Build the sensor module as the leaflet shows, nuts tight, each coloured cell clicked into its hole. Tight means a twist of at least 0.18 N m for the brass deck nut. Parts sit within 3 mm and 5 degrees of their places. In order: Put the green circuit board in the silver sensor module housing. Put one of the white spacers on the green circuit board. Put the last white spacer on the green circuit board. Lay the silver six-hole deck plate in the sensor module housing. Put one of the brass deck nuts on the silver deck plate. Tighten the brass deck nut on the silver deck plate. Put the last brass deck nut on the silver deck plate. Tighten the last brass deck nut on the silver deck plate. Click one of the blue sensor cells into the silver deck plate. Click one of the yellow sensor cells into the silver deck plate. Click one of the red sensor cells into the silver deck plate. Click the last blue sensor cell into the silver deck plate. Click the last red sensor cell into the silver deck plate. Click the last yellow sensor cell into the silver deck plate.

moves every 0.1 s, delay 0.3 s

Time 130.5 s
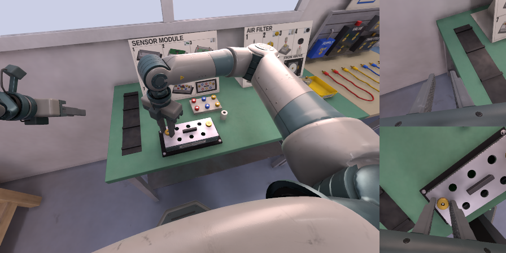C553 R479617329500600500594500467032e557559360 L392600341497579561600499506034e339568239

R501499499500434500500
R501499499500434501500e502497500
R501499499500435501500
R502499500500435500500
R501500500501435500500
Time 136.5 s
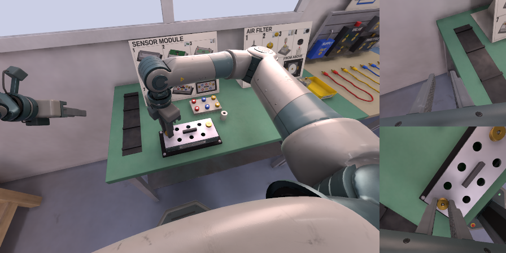C553 R479618330500600500568500426025e557562360 L392601341497579561600499506034e339568239

R501499499500497500500
R501499499500479500500
R501499499500459500500
R501499499500444500500e502496501
R501499499500438500500
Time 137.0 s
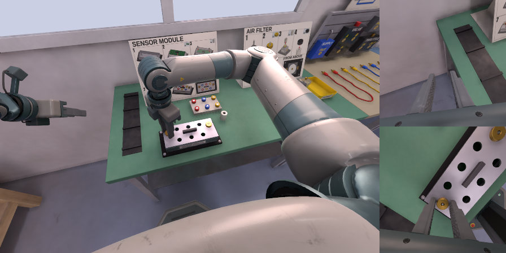C553 R479618330500600500569500428032e557562360 L392601341497579561600499506034e339568239

R502499500500437500500
R502499500500436500500
R502500500500436500500
R501500499500436500500
R501500499500437500500
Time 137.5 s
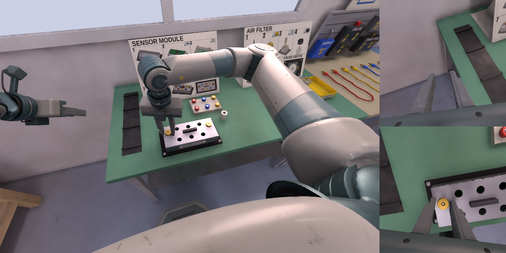C553 R479618330500600500600500503032e557560360 L392601341497579561600499506034e339568239

R501499499500437500500
R502499499500437500500e503496501
R502499500500436500500
R501499500500436500500
R500499500500437501500
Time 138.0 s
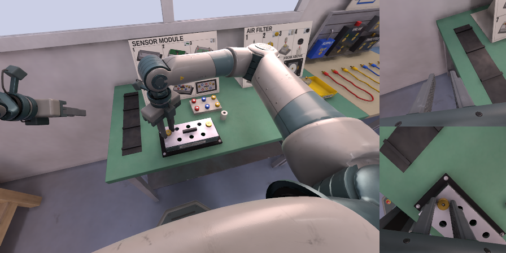C553 R479618330500600500547500588032e557559360 L392601341497579561600499506034e339568239

R501499499500437501500
R501499499500437500500
R501499499500436500500
R501499500500436500500e500495500
R501499500500436500500
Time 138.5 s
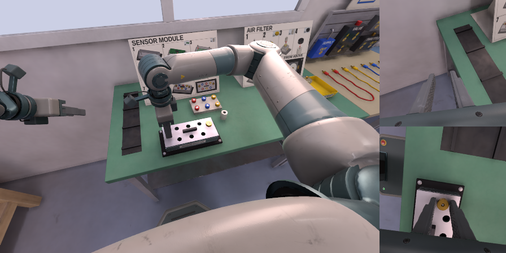C553 R479617330499600500464500593032e558558360 L392600341497579561600499506034e339568239

R501499500501437500500
R501500499501437500500
R501500499500437500500
R501499499500436500500
R501499499500440500500
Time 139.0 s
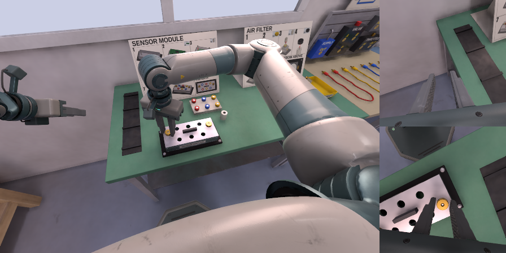C553 R479618330500600500401500515032e558557360 L392600341497579561600499506034e339568239

R501499499500458500500
R501499499500478500500
hold
R501499500500499500468
hold
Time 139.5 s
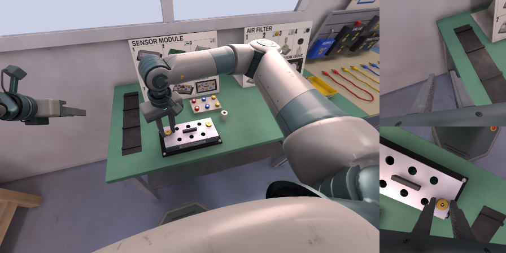C553 R479618330500600500417500444032e558557360 L392600341497579561600499506034e339568239

hold
hold
hold
hold
R501500498501503500500
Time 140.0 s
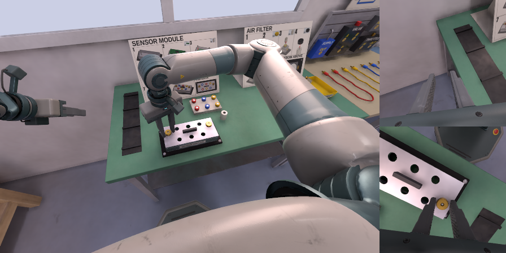C553 R479618330500600500418500443025e558557360 L392600341497579561600499506034e339568239

R501500498500521500500
R501500499500541500500
R501500499500556500500
R501500498500562500500
R501500498500564501500e501500500
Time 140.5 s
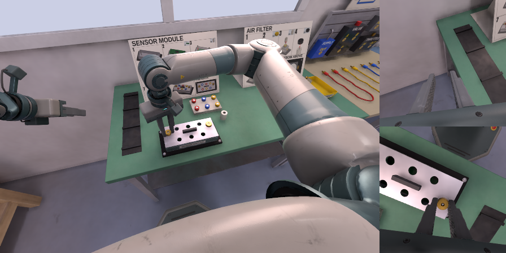C553 R479618330500600500408500461024e558557360 L392600341497579561600499506034e339568239

R501500498500564501500
R501500498499563501500
R501500498499563501500
R501500498499563501500
R501500498500564501500
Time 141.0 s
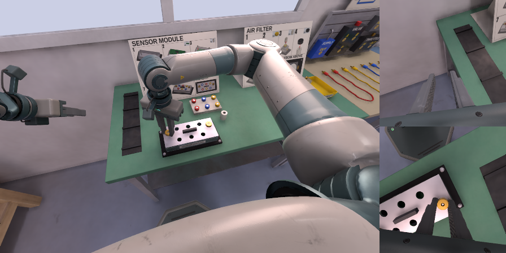C553 R479618330500600501410500543024e558557360 L392601341497579561600499506034e339568239

R501500498500564500500
R501500498500564500500
R501500498500563501500
R501500498500563501500e501501500
R500500498500563501500
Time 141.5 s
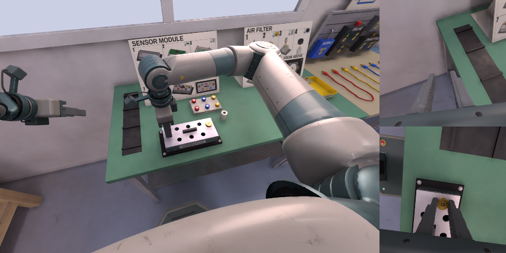C553 R479618330500600500493500600024e558559360 L392601341497579561600499506034e339568239

R501500498499564500500
R500500499499564500500
R500500499499564501500
R501500499500564501500
R501500499500564501500
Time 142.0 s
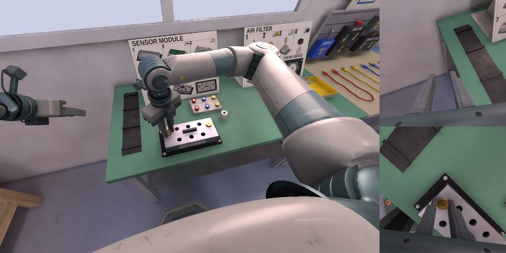C553 R479618330500600500577500564024e557559360 L392601341497579561600499506034e339568239

R501500499500563500500
R501500499500563500500e500502500
R501500499500563500500
R501499499500560500500
R501499499500543500500
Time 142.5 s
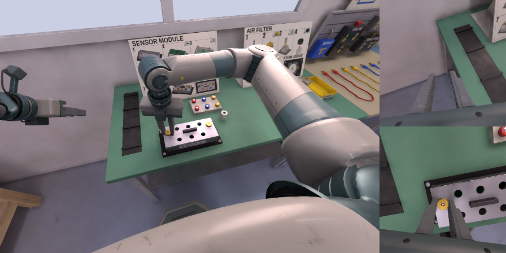C553 R479618330500600500599500483024e558560360 L392601341497579561600499506034e339568239

hold
hold
hold
hold
R501499499500500501515
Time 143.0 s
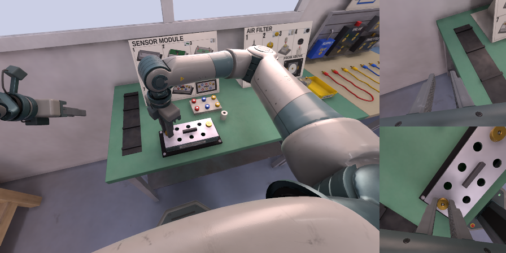C553 R479618330500600500568500427024e557561360 L392601341497579561600499506034e339568239

R501499499500500501508
hold
hold
R501500499500497500500
R501500499500478500500
R501500499500456500500
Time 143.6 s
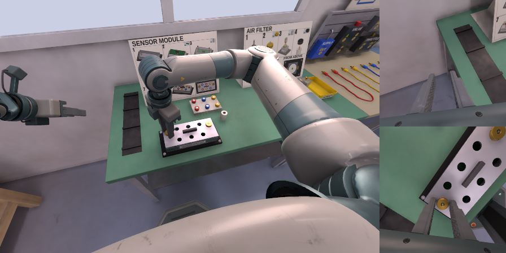C553 R479618330499600500568501426032e558561360 L392601341497579561600499506034e339568239

R501499499500440500500
R502499500500435500500
R502499500501433500500e499494500
R502499500501433500500
R501499499501433500500
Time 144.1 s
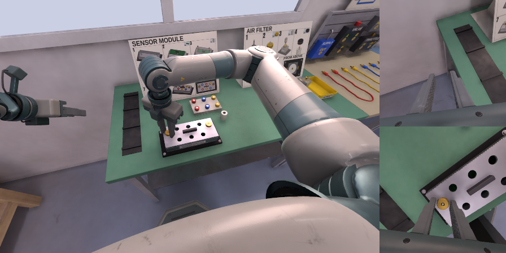C553 R479618329499600500595500469032e558561360 L392601341497579561600499506034e339568239

R501499499500433500500
R501499499500433500500
R501499499500433500500
R502499499500433500500
R502500499500433500500
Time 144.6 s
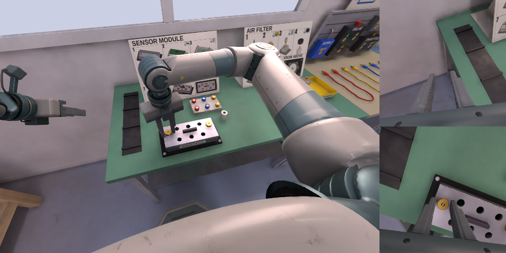C553 R479618330500600500577500563032e558559360 L392600341497579561600499506034e339568239

R501500500500433500500
R501499500500433500500e500497500
R501499500500433500500
R501499499500433500500
R501499499500433500500
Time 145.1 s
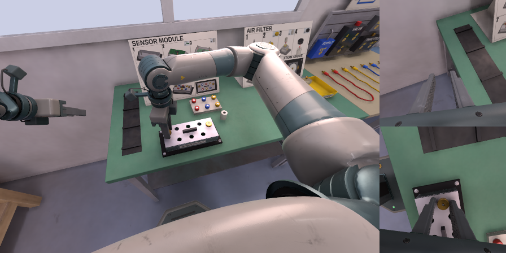C553 R479618330500600500498500600032e558559360 L392600341497579561600499506034e339568239

R501499499500433500500
R501499500500432500500
R501499500500432500500e500497500
R501499500500433500500
R501499499501433500500
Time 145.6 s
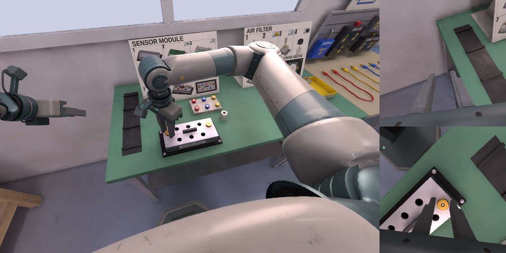C553 R479618330500600500410500543032e558558360 L392601341497579561600499506034e339568239

R501500499501433500500
R501499499500433500500
R501499499500433500500
R501499499500437500500
R501499499500455500500
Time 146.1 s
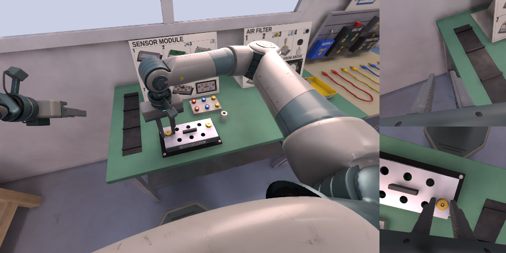C553 R479619330500600500411500454032e558558360 L392601341497579561600499506034e339568239

hold
hold
R501500500500498500468
hold
hold
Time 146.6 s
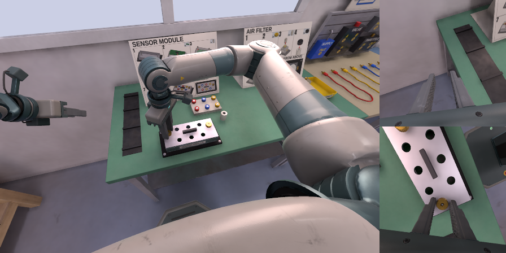C553 R479619330500600500469500405032e558557360 L392601341497579561600499506034e339568239

hold
R501499499500501501500
R501499499500504501500
R501499499500511500500
R501500499500529500500
R501500499500548500500e499500500
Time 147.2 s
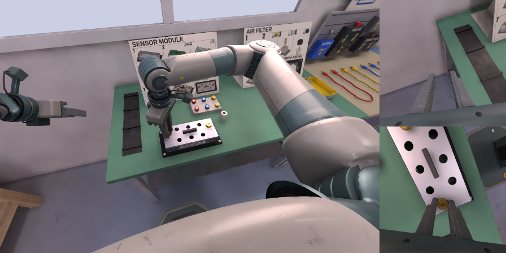C553 R479619330500600500470500405024e558558360 L392601341497579561600499506034e339568239

R501500499500562500500
R501500499500567500500
R501500499500568501500
R501500499500568501500
R501500498500569501500e501500500
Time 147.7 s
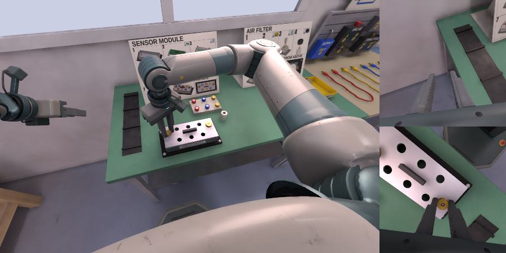C553 R479618330500600500416500445024e558557360 L392601341497579561600499506034e339568239

R501500498500569501500
R501500498499569501500
R501500498499568501500
R501500498499569501500
R501500498500569500500
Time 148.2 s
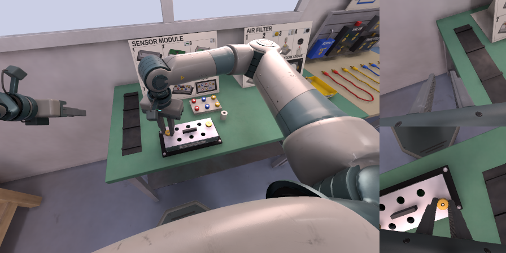C553 R479618330500600501406500534024e558557360 L392601341497579561600499506034e339568239

R501500499500569500500
R502499499500566500500
R502499499500546501500
R502499499500524501500
hold
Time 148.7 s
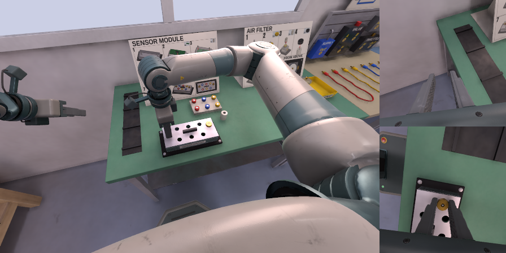C553 R479618330500600500489500599025e558559360 L392601341497579561600499506034e339568239

hold
hold
R501499499500501500514
R501499499500501500507
hold
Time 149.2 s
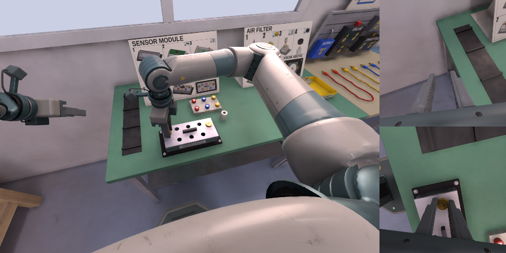C553 R479618330499600500510500600025e558559360 L392601341497579561600499506034e339568239

hold
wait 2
R501491499
R502482500
R507474505500502503500
R515474512501506507511
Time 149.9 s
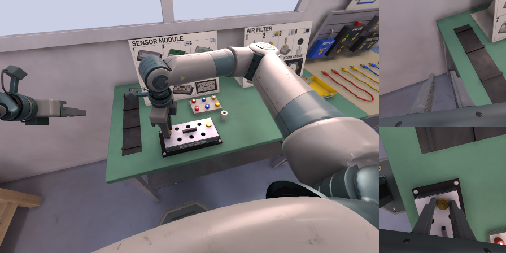C553 R479618330500600500511500599032e558559360 L392601341497579561600499506034e339568239

R527480522502510511500
R536489529502512514500e572502490
R541496534503513515500
R543501537504514516500
R543503537505514516500
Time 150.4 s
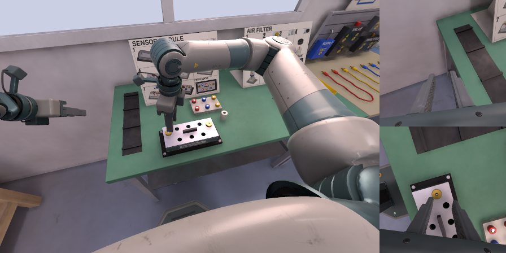C553 R485609335491600502518500598043e567555360 L393601341497579561600499505034e339568239

R543504538506514516500
R543503538507514515500
R544503539507515515500
R543503538508515514500
R542502537508514514500
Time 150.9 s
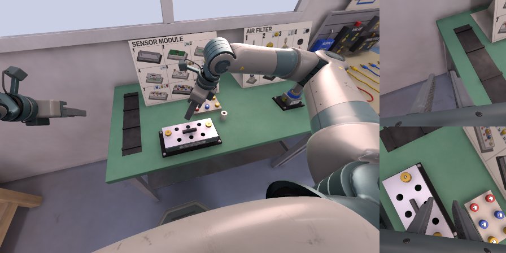C553 R502610351469594512538500592043e603561350 L392601341497579561600499505034e339568239

R538502533508512512500
R533501529507510510500
R525501522506508507500
R519500516505506505500
R511500509503504503500
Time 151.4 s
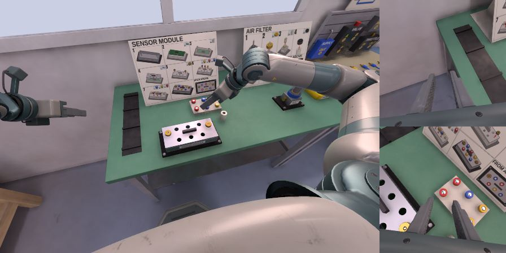C553 R521612368454583531557501582043e634565327 L392601341497579561600499505034e338568239

hold
hold
hold
hold
hold
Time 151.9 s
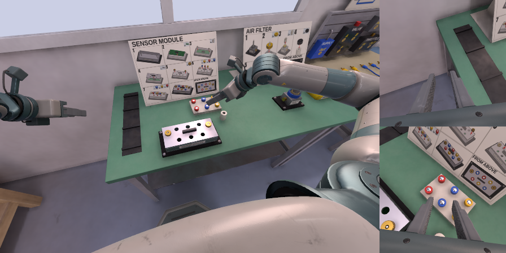C553 R526612373453580537562500579043e639565322 L392601341497579561600499506034e338568239

hold
hold
R499499499
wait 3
R497505502500500501493e496499504
R493511505e493504507
R490517508
R489519508
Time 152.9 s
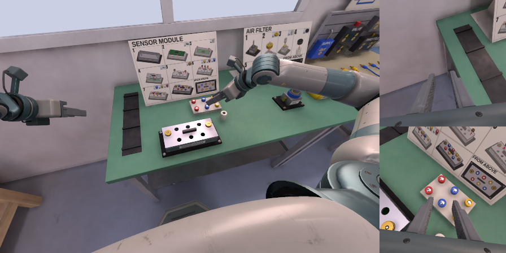C553 R526612373453580537562500579043e638565322 L392601341497579561600499506034e338568239

R491519506
R494518504
R496515502
R498514501
R500509500
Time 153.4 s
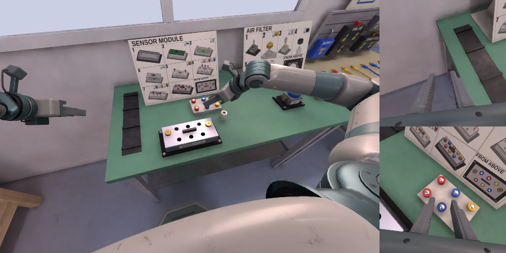C553 R522619376452580537562501579036e635569325 L392600341497579561600499506034e338568239

hold
hold
R500499499501500500464
hold
hold
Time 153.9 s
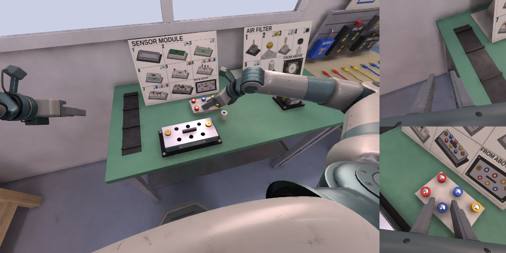C553 R521624377452579537562501579036e634571325 L392600341497579561600499506034e338568239

hold
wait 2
R500491499
R500482498
R496471495500497500500
R491466488500494500500
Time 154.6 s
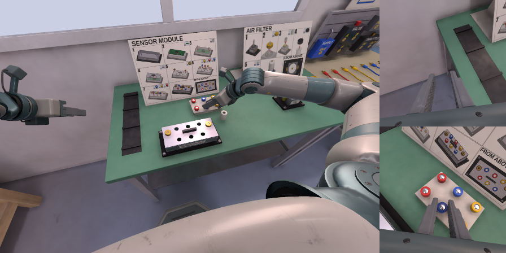C553 R521624377452579538562500579022e634571325 L392600341497579561600499506034e338568239

R479467476500488500500e490488512
R469473465500483500500e485491516
R461480457500480500500e480494520
R458485452500479500500
R457487451500478500500
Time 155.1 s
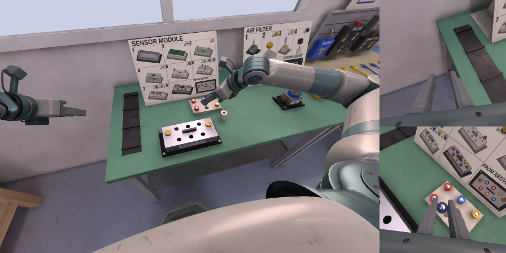C553 R515611370448579532552500585022e632566329 L392600341497579561600499506034e338568239

R457489450500478500500
R458490451499478500500
R460493453499480500500
R465497459500482500500e467503522
R471502465500484500500e471503518
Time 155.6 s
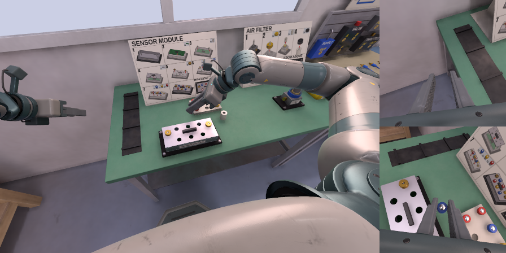C553 R498606352441579516526499597022e623566337 L392601341497579561600499506034e338568239

R481509475500488500500
R490513485500492500500
R496510493
R499505497
R501501499500500501500
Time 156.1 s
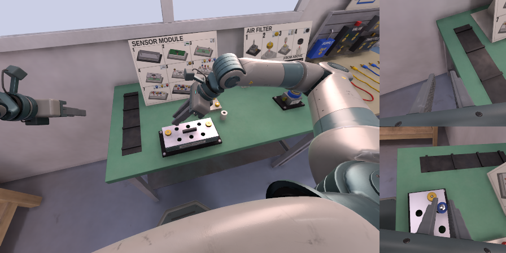C553 R485607337440580502502500600022e609567346 L392601341497579561600499506034e339568239

hold
hold
R501501500
R500504500499500500500
R500506500
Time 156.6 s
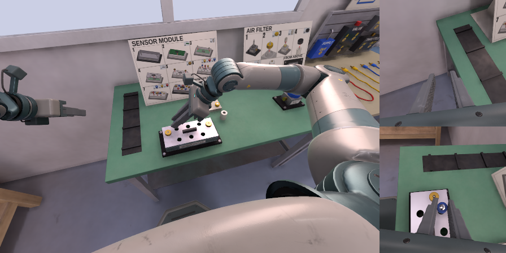C553 R485609336439579500500500600022e609570346 L392600341497579561600499506034e339568239

R501508499
R501508499
R501509499
R501509499
R501511499
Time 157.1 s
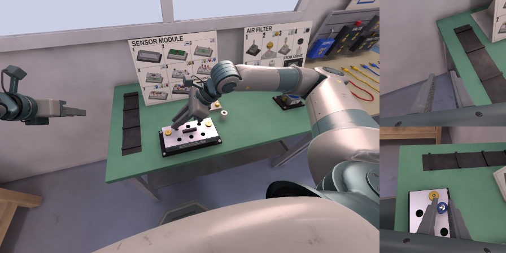C553 R485612336439579499500501600022e609571345 L392601341497579561600499506034e339568239

R501511500
R501510500
R501506499
R501504499
hold
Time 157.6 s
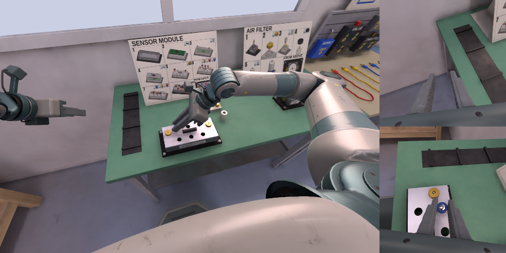C553 R485616336439579499500501600022e609574344 L392601341497579561600499506034e339568239

hold
R501501499
R501498499
hold
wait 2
R501499499
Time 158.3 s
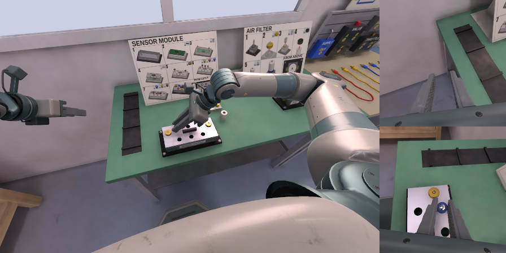C553 R485616336439579500500500600022e610574344 L392601341497579561600499506034e339568239

hold
hold
R501499499500500500515
R501499499500500500506
hold
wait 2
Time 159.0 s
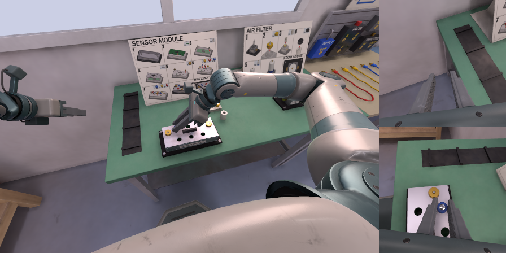C553 R485616336439579500500500600037e609574344 L392600341497579561600499506034e339568239

hold
R500490500
R502480501500501500500
R510472507500505500500
R522472515500510500515e521479492
R536481525500515500500e534481482
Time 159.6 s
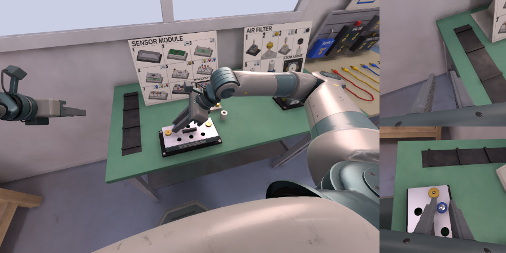C553 R485615336439579500500501600028e609574344 L392601341497579561600499506034e339568239

R547490534500519500500e543485473
R554500539500522500500e548491466
R557504542500523500500
R558506542500523499500
R558506541500523499500
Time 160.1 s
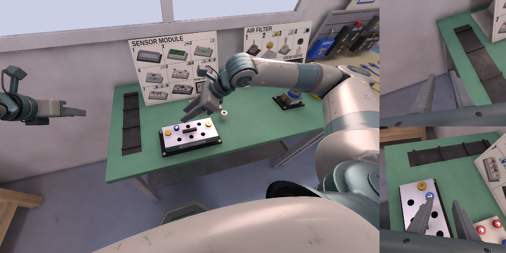C553 R500607347441579513522501597043e624566337 L392600341497579561600499505034e339568239

R557506540500523499500
R556507539500522499500
R551506536501520499500
R544505530501518499500
R535503523501514499500
